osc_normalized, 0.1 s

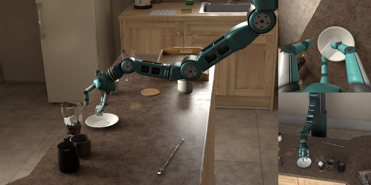R 767 28 91, 37 4 -93, -92 -14 -38, 52, tips 0 -46 152, 24 14 155, -24 14 155. Camera 191 1840 902, 19 -91 -37, -98 -19 -5

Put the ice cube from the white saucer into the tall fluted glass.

[0.022, 0.066, 0.128, -0.006, -0.029, 0.042, 0.50, 0.000, 0.000, 0.000, 0.000, 0.000, 0.000, 0.000, 0.000, 0.000]
